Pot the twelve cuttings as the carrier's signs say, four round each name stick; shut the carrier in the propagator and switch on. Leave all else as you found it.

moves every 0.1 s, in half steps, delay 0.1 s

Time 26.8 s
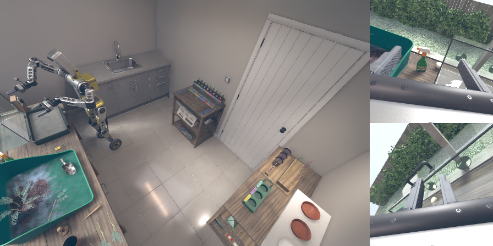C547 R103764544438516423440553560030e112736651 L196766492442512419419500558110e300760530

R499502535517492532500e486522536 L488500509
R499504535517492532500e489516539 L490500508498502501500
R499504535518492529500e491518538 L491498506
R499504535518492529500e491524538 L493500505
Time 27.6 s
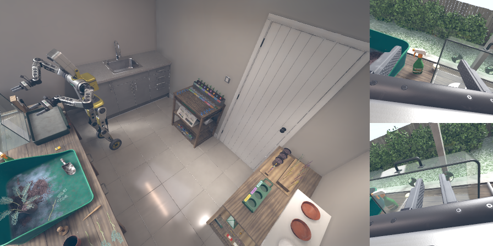C547 R103765559441509420420505560030e107746667 L192765495441509419419500559110e295760528

R500500504501500504500
hold
hold
hold
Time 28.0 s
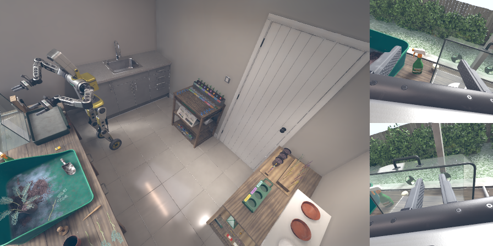C547 R103765561441509420419500559030e107747670 L191766495441509419419500559110e295759528

B498500506
B496500517
B493500529
R504500499 B491500541
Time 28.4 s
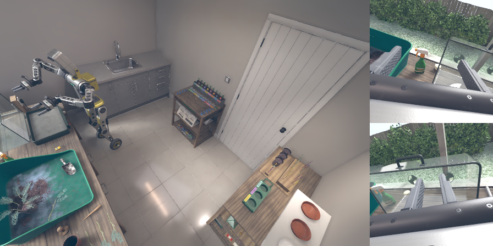C547 R106765557444509418417500556030e106747668 L196766495444509418417500556110e297759530

L502500499 B488499551
B486499560
L503498501 B484499567
R502498499 B483499573
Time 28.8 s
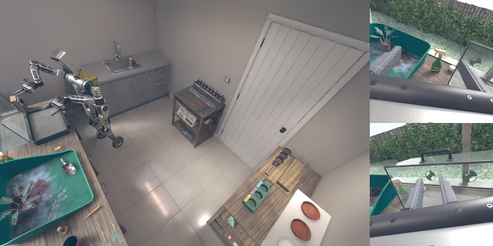C547 R123766543458509410410500543030e106747653 L223766496458509410409500542110e315759545

L503500501 B482499577
R500500500500498500500 B482499579
B482498578
B483498576
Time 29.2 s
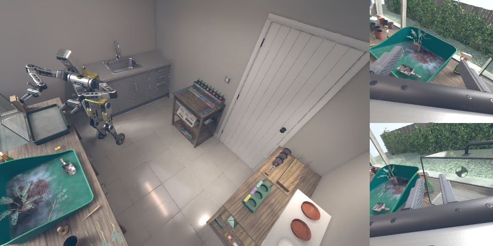C547 R152765528480509402402500520030e110747632 L260765505480509403402500520110e338759574

B484499572
B485499566
B486499558
B488500549
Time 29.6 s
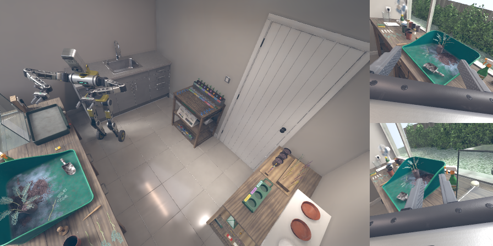C547 R180765521501509400400500499030e117747613 L290766521500509400400500500110e353760605

L497500499 B491500539
L499500496 B494500528
R497502499 B497500515
R494502500500502500500 L495500498 B500500506
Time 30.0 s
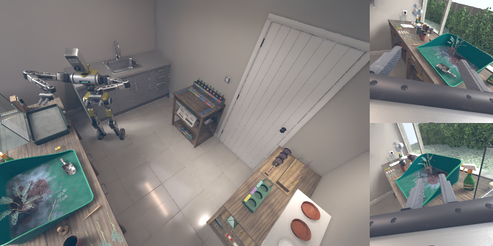C547 R195765519511509401401500488030e124747603 L304765531511509401401500489110e358759624

B502500507
B504500515
B506500525
R504498499 L504500500 B508500534
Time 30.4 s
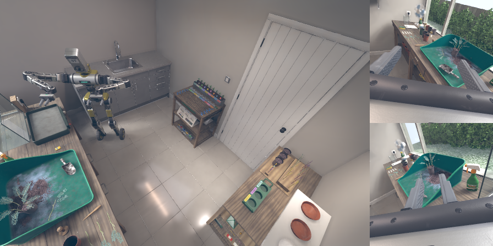C547 R199766517514509401401500486030e125747599 L308765532514509401401500486110e359759627

R504500499 B509500543
B511501550
R503500501500498500500 B513501557
L503500501 B515501563
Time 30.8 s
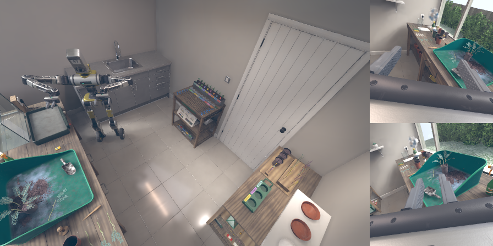C547 R220765509527509404404500473030e135747582 L326765539527509404404500473110e363759638

B516501569
B517501574
B518501578
R502500499 B519501580
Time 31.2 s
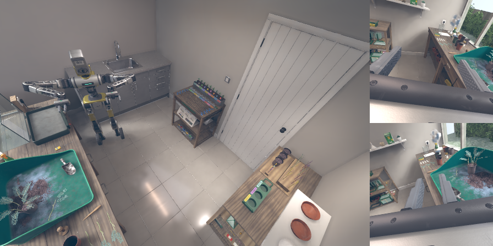C547 R254765503547509412412500453030e154747557 L351765554547509412412500453110e367759659

B519502582
B519502583
B519501583
L501500502 B519501581
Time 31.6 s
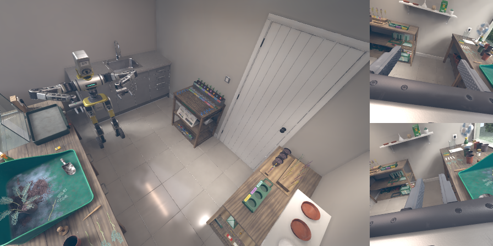C547 R294765504567509426426500433030e184747533 L376765578567509426426500433110e365759683

B519501579
B518501576
B517501572
B515501567
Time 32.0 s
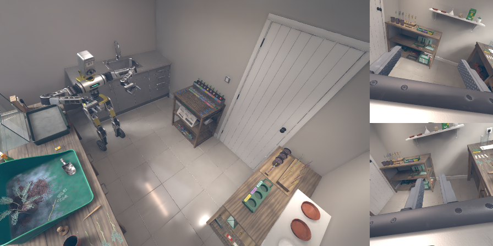C547 R331766514582509444444500417030e218747516 L393765605582509444443500418110e358760705

B514501561
L499500498 B513501554
R498500501 B511501547
R497500499 B509501539
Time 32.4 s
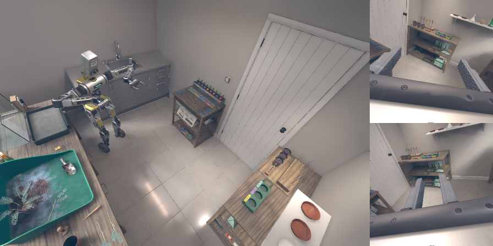C547 R357765528591509459459500409030e246747510 L402765628591509459459500409110e349759721

B507500531
B505500522
L499500498 B503500513
R497500497 L499500496
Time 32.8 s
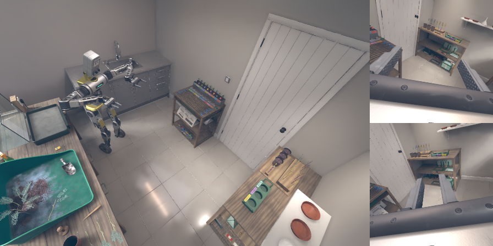C547 R368766536594509467467500406030e261747508 L405765639594509467467500406110e344759729

hold
hold
hold
hold
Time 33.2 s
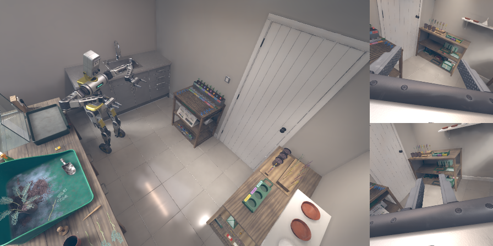C547 R368765536594509468467500405030e262747508 L405765639594509467467500406110e344759729

R500502500 L500502500
R500510500e500510500 L500510500e500510500
R500526500e500526500 L500526500e500526500
R500542500e500540500 L500542500e500540500
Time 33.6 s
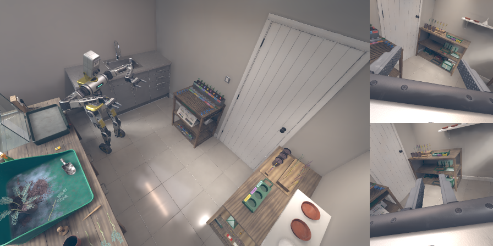C547 R368767536594509468467500405030e262748508 L405767639594509467467500406110e344760729

R500552500e502548499 L500552500e500548500
R500552500e502548499 L500552500e500548500
R500548500e502546499 L500548500e500546500
R500544500e500542500 L500542500e500544500
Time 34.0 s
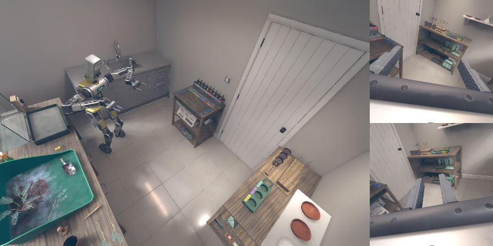C547 R368778536594509467467500405030e262758508 L405778639594509467467500406110e344770729

R500540500e500542500 L500540500e500542500
R500538500e500542500 L500540500e500540500
R500538500e500540500 L500540500e500540500
R500534500e498536501 L500532500e498538501
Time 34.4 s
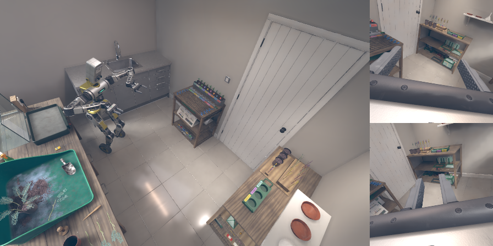C547 R368787536594509468467500405030e262767508 L405787640594509467467500406110e344779729

R500520500e496526501 L500518500e498526501
hold
R500498500
hold
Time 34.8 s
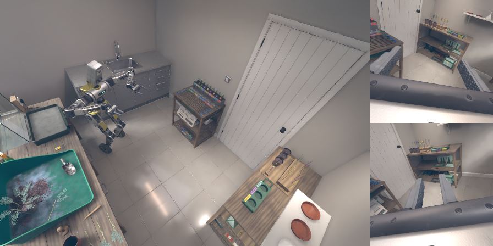C547 R368790536594509468467500405030e262772508 L405790640594509467467500406110e344784729

hold
hold
B503500501
B510500502
B520500505
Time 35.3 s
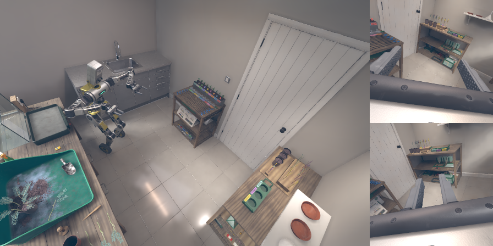C547 R368790536594508468468500405030e262772508 L405790640594509467467500406110e344784729

B531500508
B540500511
B548501513
B555501514
